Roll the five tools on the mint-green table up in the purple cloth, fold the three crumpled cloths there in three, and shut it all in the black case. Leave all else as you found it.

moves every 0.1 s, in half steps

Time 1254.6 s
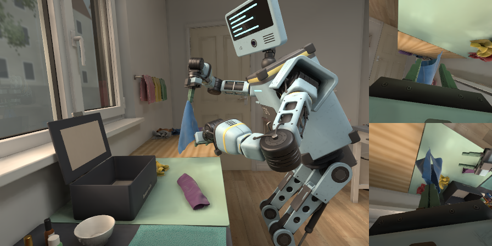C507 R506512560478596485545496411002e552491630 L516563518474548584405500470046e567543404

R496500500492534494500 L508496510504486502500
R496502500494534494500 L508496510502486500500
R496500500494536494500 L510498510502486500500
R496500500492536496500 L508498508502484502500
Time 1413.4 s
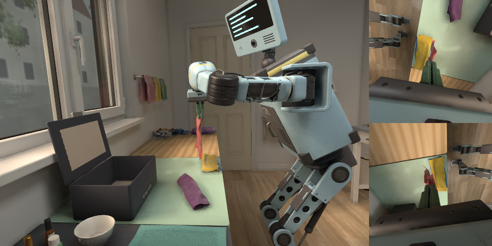C507 R519528561500600491600500496002e556480633 L518531510500600509400500503003e531497432

R520522499 L520520499
R516526501 L516524499
R514528501 L514528499
R516528499e502506506 L514528499
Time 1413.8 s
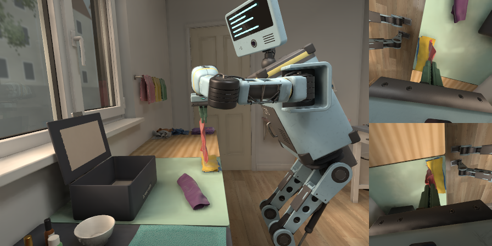C507 R523534561500600491600500496002e557482634 L521536510500600509400500503003e532500431

R518526499 L516528499
R520524499 L520524499
R522526499 L522524499
R522522499 L522522499
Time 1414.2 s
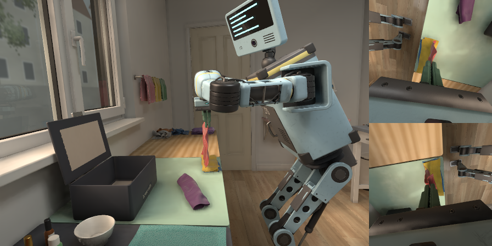C507 R527539560500600491600500496002e557484636 L525541510500600509400500503003e533503430

R520522499 L522524499
R520524499 L520526499
R520524499 L520524499
R520524501 L520524499
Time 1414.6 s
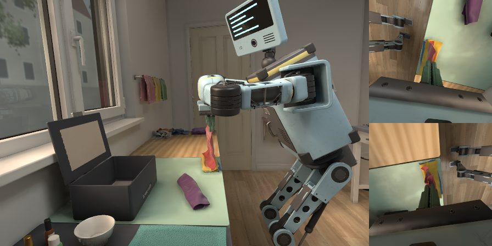C507 R531543560500600491600500496002e558486637 L529546510500600509400500503003e533506429

R520524501 L520524499
R518524499 L518522499
R516520499 L514518499
R512514500 L510514500
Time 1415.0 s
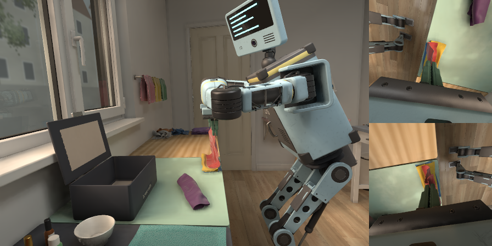C507 R535549560500600491600500496002e558489638 L533551510500600509400500504003e534509428

R508508500e500496498 L508510500
Le500496498
hold
R500500500
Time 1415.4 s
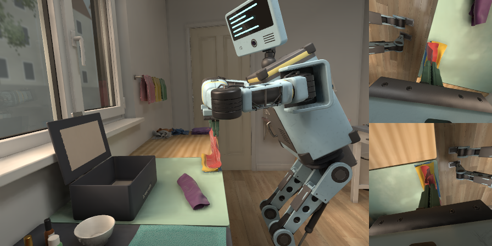C507 R536549560500600491600500496002e558488638 L534552510500600509400500504003e534509428

L500502500
hold
hold
hold
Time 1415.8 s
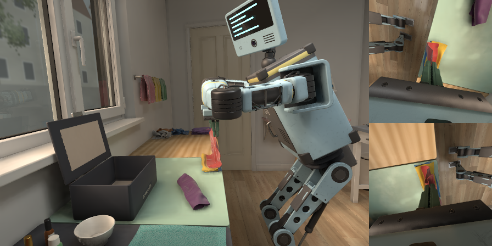C507 R536550560500600491600500496002e558488638 L534552510500600509400500504003e534509428

hold
hold
hold
hold
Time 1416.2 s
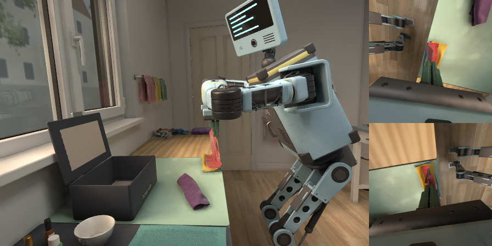C507 R536550560500600491600500496002e558488638 L534552510500600509400500504003e534509428

hold
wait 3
R496494500 L496494500
R492488500 L492488500
R486480501 L486480499
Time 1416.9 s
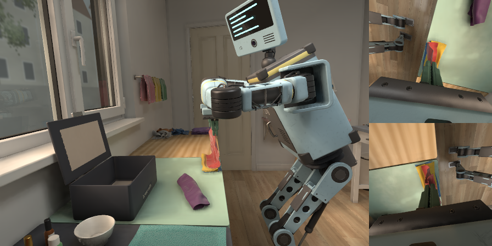C507 R535548560500600491600500496002e558488638 L533551510500600509400500504003e534508428

R480476501 L482474499
R478472501 L478470501
R478472501 L478470501
R478470501 L478470501
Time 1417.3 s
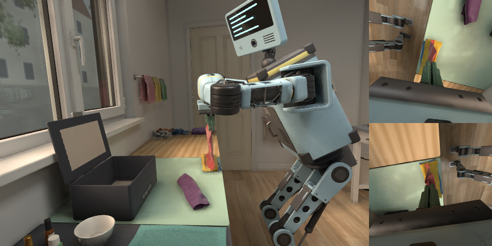C507 R531543560500600491600500496002e558486637 L529545510500600509400500503003e533505429

R478470501 L478470501
R476468501 L478470501498500502500
R478468501 L478470501
R478470501 L476468501
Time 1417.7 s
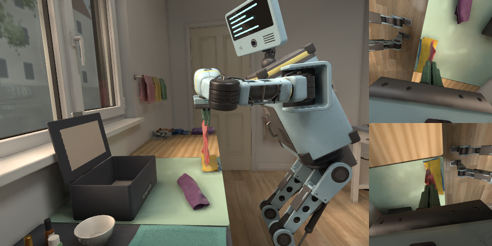C507 R526536560500600491600500496002e557483636 L524538510500600508400500504003e532502430

R476472501 L476470499
R474476501 L474476501
R472478501e496488488 L472480501
R472484501e496488488 L472484501
